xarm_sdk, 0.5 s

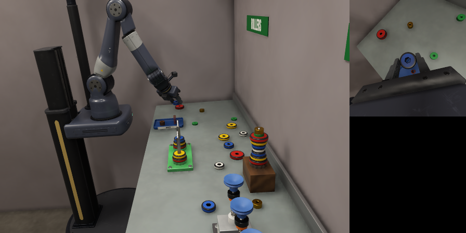R 427 78 125, 36 54 -76, 84 -55 0, 44. Base. Camera 487 -1329 580, -5 93 -36, 100 2 -9
arm.set_servo_cartesian([426.9, 77.5, 125.5, 179.8, -40.6, 56.9])
arm.set_gripper_position(337)
base.move(0.0, 0.0, 0.0)

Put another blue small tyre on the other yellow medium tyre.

arm.set_servo_cartesian([430.0, -34.1, 185.0, 179.8, -39.9, 46.8])
arm.set_gripper_position(276)
